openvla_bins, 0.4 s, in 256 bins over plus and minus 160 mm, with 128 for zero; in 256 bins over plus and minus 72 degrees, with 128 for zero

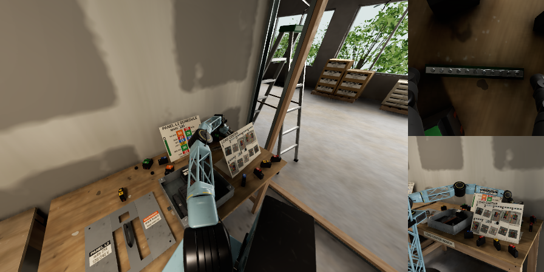R 215 -5 1418, 29 53 80, 80 32 -51, 152, tips 0 -93 176, 30 125 157, 0 90 178, -30 125 157. Base. Camera 834, 0 -83 -56

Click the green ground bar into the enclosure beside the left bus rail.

131 134 138 128 128 128 255 128 128 128 128 128 128 128 128 128 128 128 128 128 128 128
